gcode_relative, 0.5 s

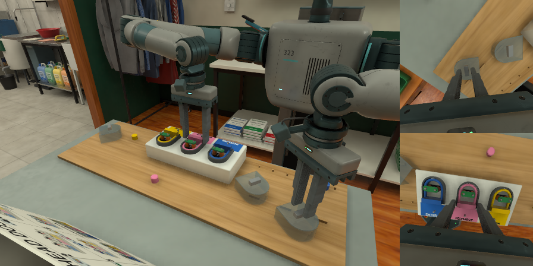R 470 -207 946, 0 0 -100, 12 -99 0, 61. L 558 147 934, 0 0 -100, -56 -83 0, 26. Camera 971 186 1327, -69 -52 -50, -59 81 -3

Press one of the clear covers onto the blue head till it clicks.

T1 G91 G1 X0.4 Y-3.2 Z21.2 A0.0 B0.1 C0.5 S58.2
T2 G91 G1 X-0.9 Y-0.6 Z-14.4 A0.1 B0.1 C0.0 S0.0
